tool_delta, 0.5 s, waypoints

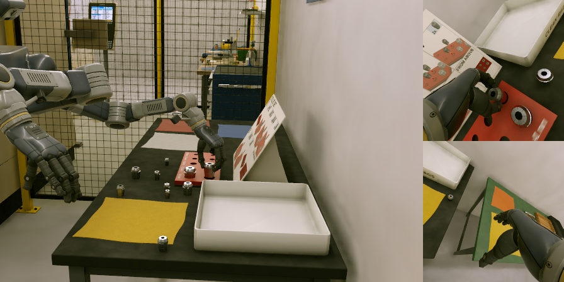R -314 341 828, 0 100 0, 94 0 -34, 96, tips 15 -12 123, 21 106 124, 4 106 125, -13 107 122, -28 104 102. L 7 491 1427, 0 100 0, -87 0 50, 33, tips 15 -21 124, 24 -69 125, 7 -69 126, -10 -43 56, -22 -42 51. Base. Camera 554, 1 27 96, 100 -2 0

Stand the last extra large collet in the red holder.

R500500500500500499500 L499501511501499499485t502478495i499511498m500511497r500500500l500500500 B500500500
